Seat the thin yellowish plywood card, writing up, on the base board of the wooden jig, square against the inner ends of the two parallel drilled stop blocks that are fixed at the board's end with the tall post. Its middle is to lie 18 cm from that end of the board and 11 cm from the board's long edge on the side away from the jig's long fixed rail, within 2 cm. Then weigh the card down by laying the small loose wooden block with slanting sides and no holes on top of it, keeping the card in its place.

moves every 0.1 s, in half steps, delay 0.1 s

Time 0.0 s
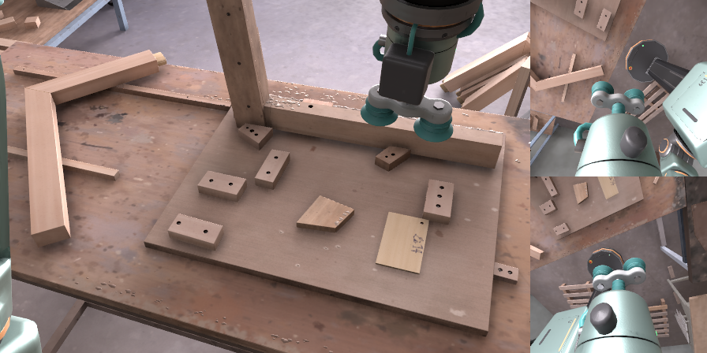C544 R527575343501599511589504454040e457513319 L414569394507600497485498401040e346514361

hold
R500504500 L500504500
R500516500e500516500 L500516500e500516500
R500530500e500532497 L500530500e501532498
R500542500e500542500 L500542500e499542502
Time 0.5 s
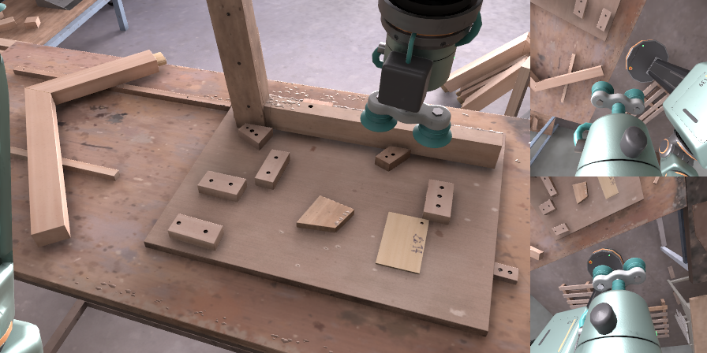C544 R527577343501599511589504454040e457515319 L414571394507600497485498401040e345515361

R500552500e499546509 L500552500e496544509
R500548500e498544506 L500548500e497544505
R499542502e499542502 L499544502e499542502
R498540499e498540499 L498540499e500540500
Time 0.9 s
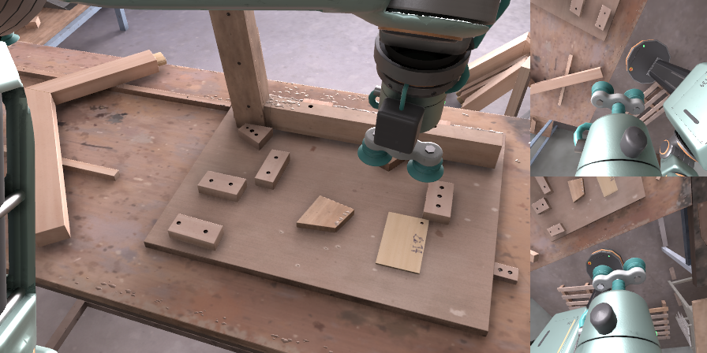C544 R527588343501599511589504454040e457524320 L414582394507600497485498401040e345525362

R500540497e500540500 L500540497e500540500
R500538500e500540500 L500538500e500540500
R500540500e500540500 L500538500e500540500
R500540500e501540498 L500538500e501540498
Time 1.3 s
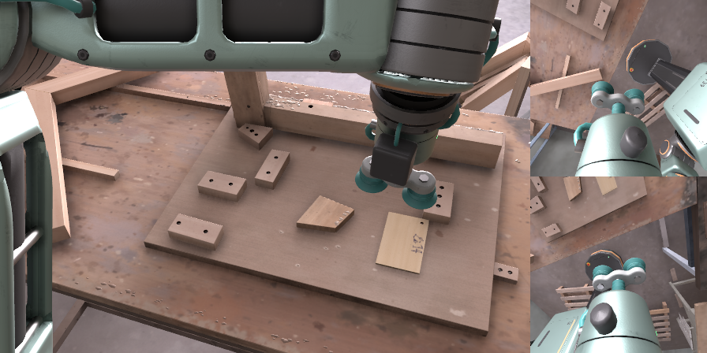C544 R527597343501599511589504454040e457533320 L414590394507600497485498401040e345534362

R500530500e502538494 L500532500e503538492
R500516500e503528490 L500518500e504528488
hold
hold
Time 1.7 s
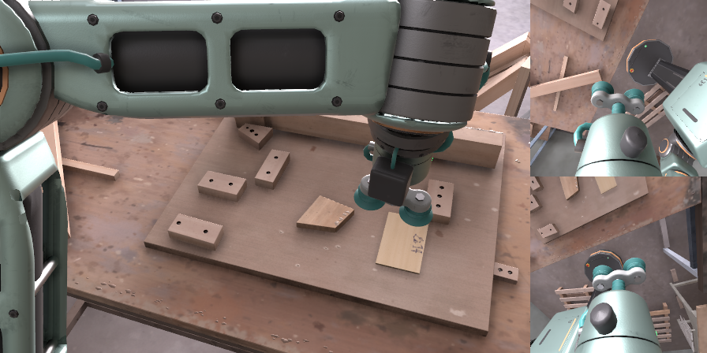C544 R527602343501599511589504454040e457541319 L414596394507600497485498401040e346541361

hold
hold
hold
R502506504502506497500
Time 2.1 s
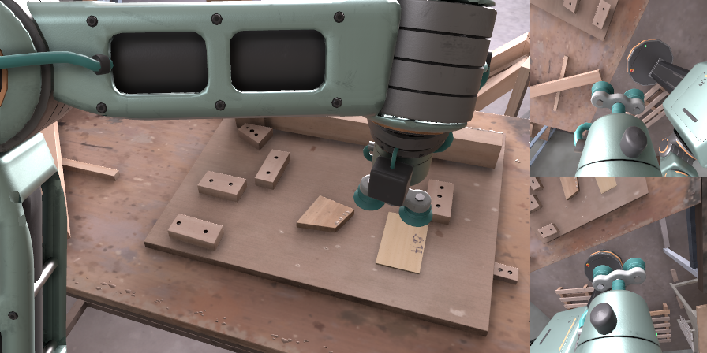C544 R527602343501599511589504454040e457541319 L414596394507600497485498401040e346541360

R503514510506512492500
R506526519509518487500
R509536529514524483500
R515544535517526483500
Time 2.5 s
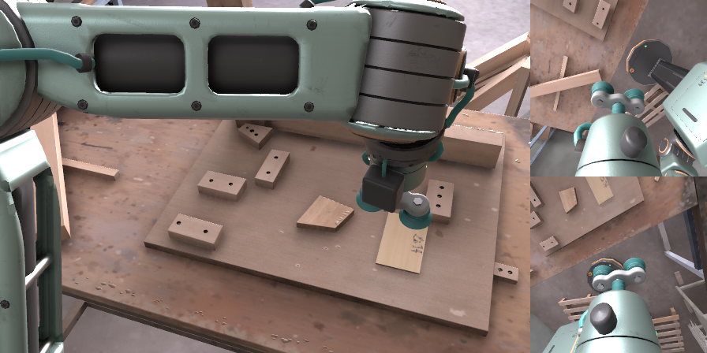C544 R528606346509598516584501445040e454542323 L414596394507600497485498401040e346541360

R518552540519526484500
R519556546520526485500
R520556548522524483500
R520556548523524485500
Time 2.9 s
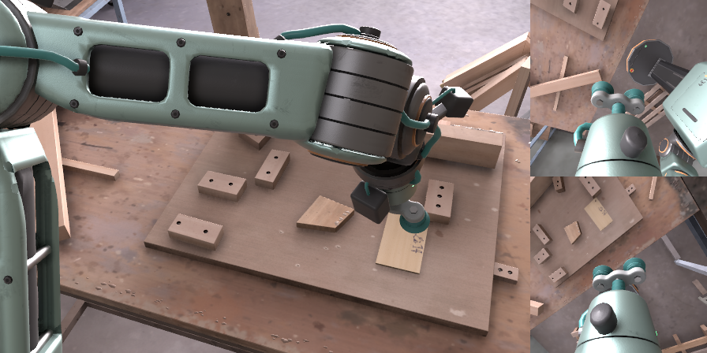C544 R532618356524593527572502430040e449547331 L414596394507600497485498401040e346542360

R519554550525524486500
R521554549528524488500
R521556549530522489500
R520556548530522489500
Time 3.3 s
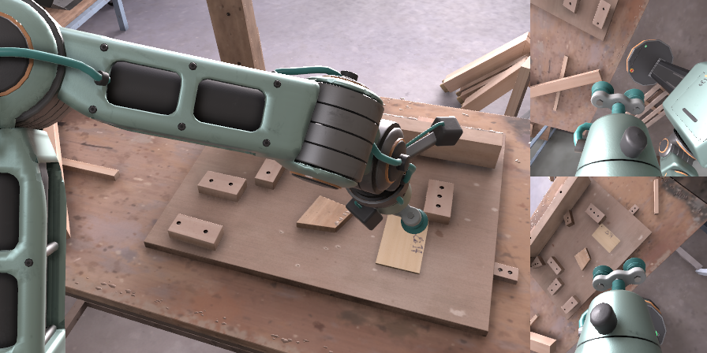C544 R536629366538584539559511420040e448554339 L414596394507600497485498401040e346542360

R520554548527520492500
R519554550522520501500
R519556550514520512500
R520556548507520522500
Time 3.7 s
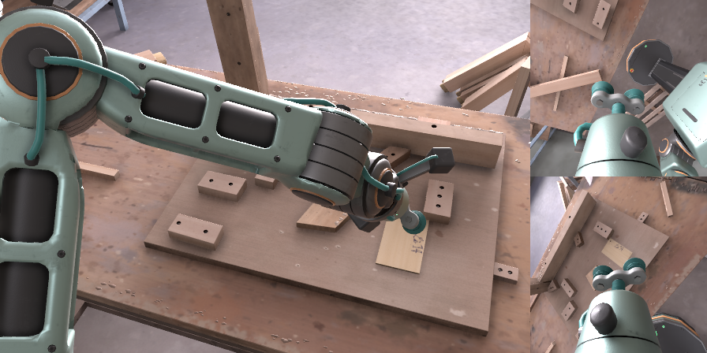C544 R540641377546576546546524415040e451561346 L414596394507600497485498401040e346542360

R521556547500520527500
R519556546495520528500
R519556546493520527500
R518558544491522526500
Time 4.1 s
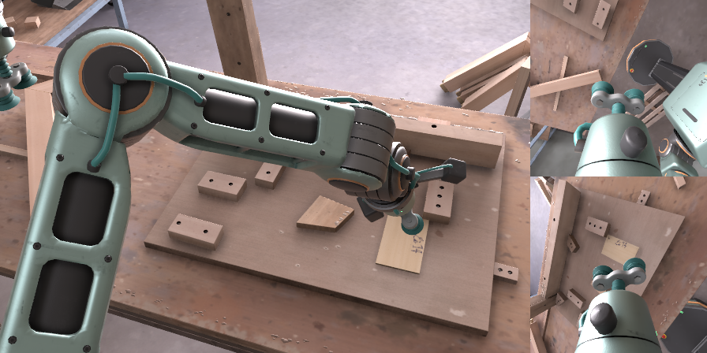C544 R545654388536585539527530409040e461569350 L414596394507600497485498401040e346542360

R517560542491522526500
R515560540490522525500
R517562539490524525500
R515564535488524524500
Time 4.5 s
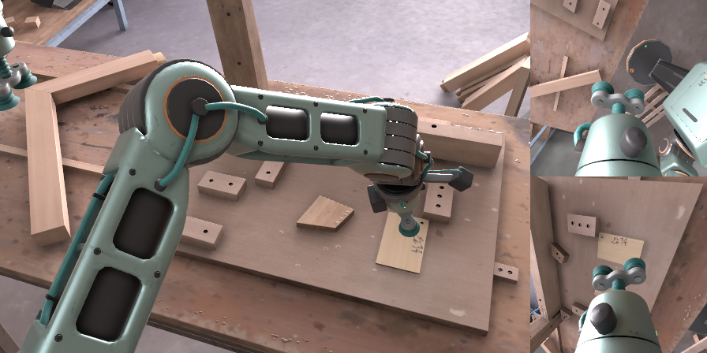C544 R548667397524593526505526404040e475579352 L414596394507600497485498401040e346542360

R512564531485524524500
R510558527484524523500
R508550520483524520500
R505542513484524518500 L498500499
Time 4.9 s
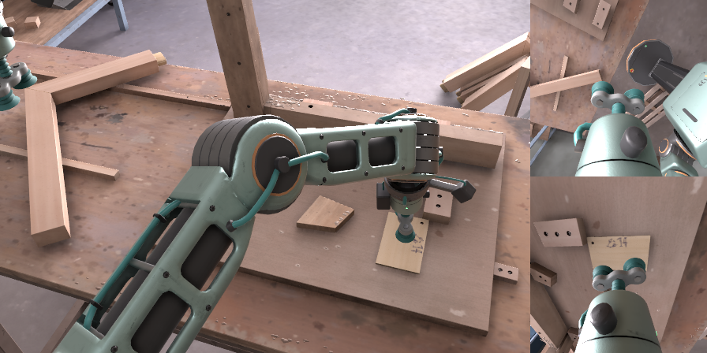C544 R551681403510599511483513402040e491594351 L414596394507600497485498401040e346542360

R503532510486522517500
R503520507490516510500
R503512502494510505500
R500506500498506503500
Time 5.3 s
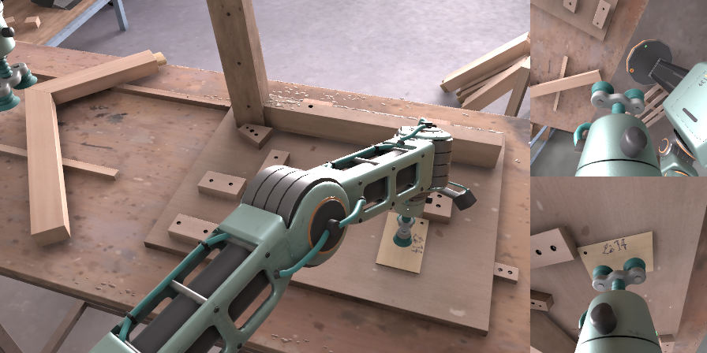C544 R552687405501600501468501405040e502609347 L414596394507600497485498401040e345542360

hold
R500500500500500500500
hold
hold
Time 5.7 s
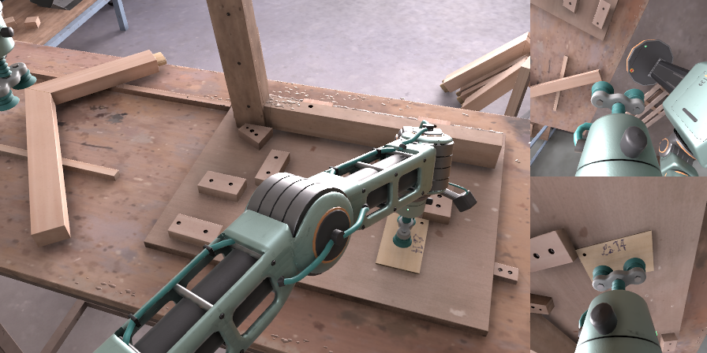C544 R552687405500600500467500406040e503612347 L414596394507600497485498401040e346541360

R502514501500500500460
R503526502
R502532501
R502530501
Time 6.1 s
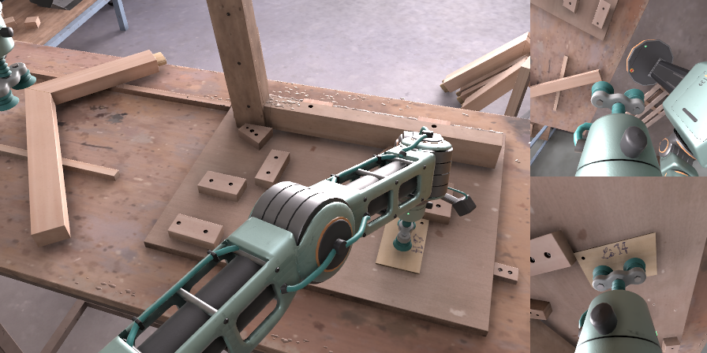C544 R552691405500600500467500406000e504615346 L414596394507600497485498401040e346542360

R500524500
R500518500
hold
hold
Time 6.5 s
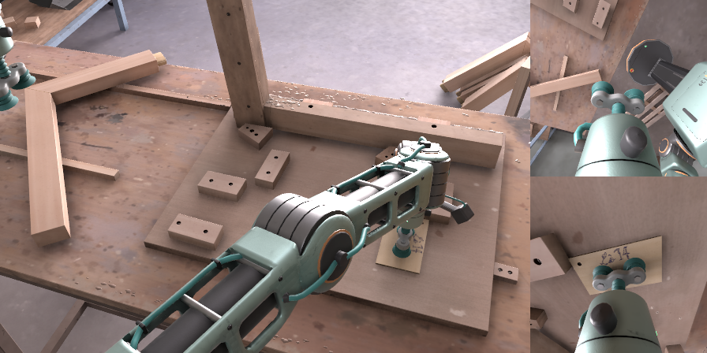C544 R553695405500600500467500406000e504620346 L414596394507600497485498401040e346541360

R500498500
R500484500
R497466500
R492456501
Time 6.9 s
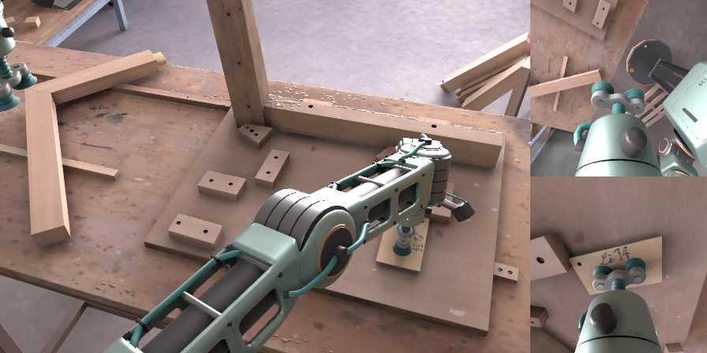C544 R553693406500600500467500406000e504618346 L414596394507600497485498401040e346542360

R489458502
R489466502
R492478501
R493488503
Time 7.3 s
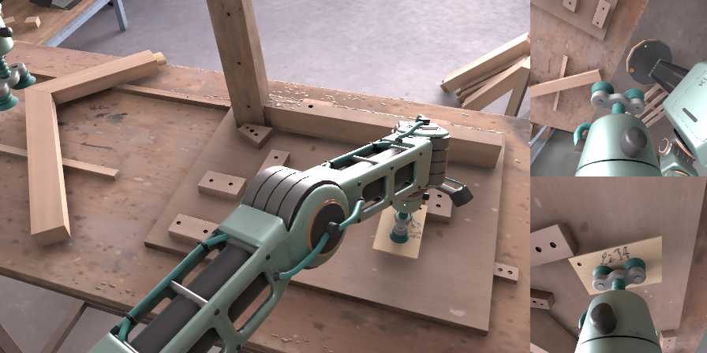C544 R550685406500600500467500406000e502610347 L414596394507600497485498401040e346541360

R496494502
hold
hold
hold
R481498506
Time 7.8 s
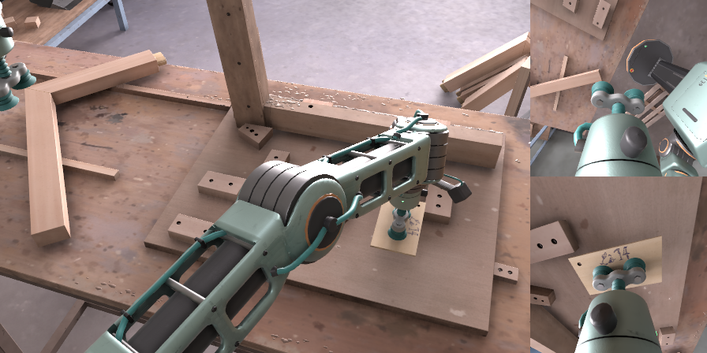C544 R550684406500600500467500406000e501608348 L414596394507600497485498401040e346541360

R459494510
R434490517
R413490522500498500500
R402492524
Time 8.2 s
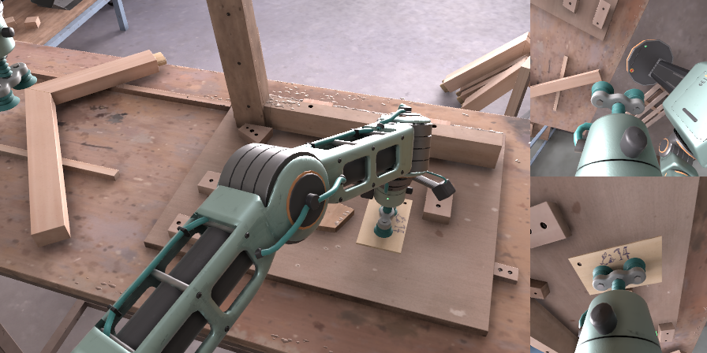C544 R541683408500600500467500406000e495601351 L414596394506600497485498401040e346542360

R398496526
R395500526499498502500
R395502526
R398504526500498500500
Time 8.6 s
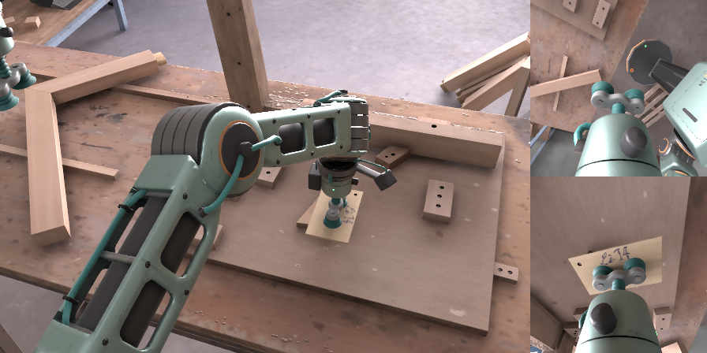C544 R519682414500600500468500405000e478592357 L414596394507600497485498401040e346541360

R401506525500498500500
R411510522
R424514520499498502500
R440516516
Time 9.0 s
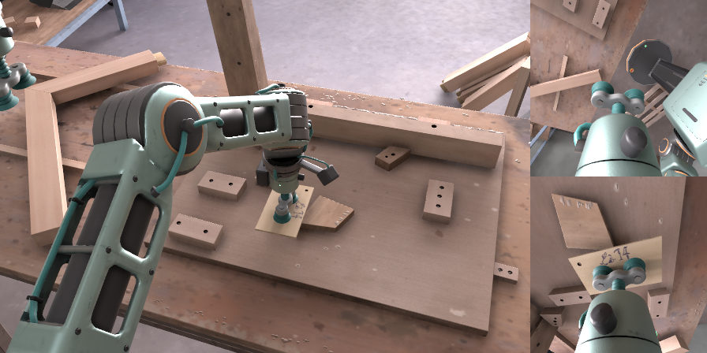C544 R497683419500600500469500405000e464589361 L414596394507600497485498401040e346541360

R454516514
R469512510
R479510505
hold
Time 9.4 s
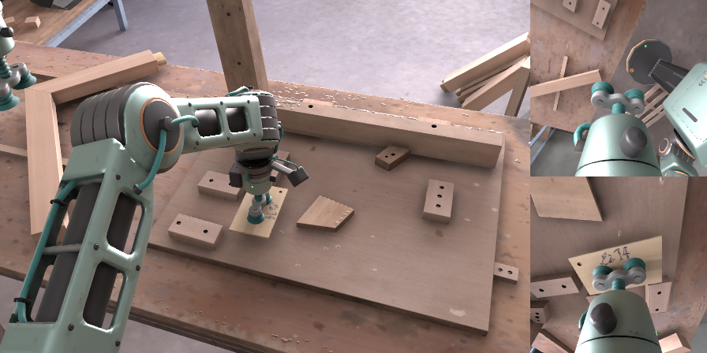C544 R486687422500600500470500405000e458591363 L414596394507600497485498401040e346542360

hold
hold
R496512502
R492524504501500498500
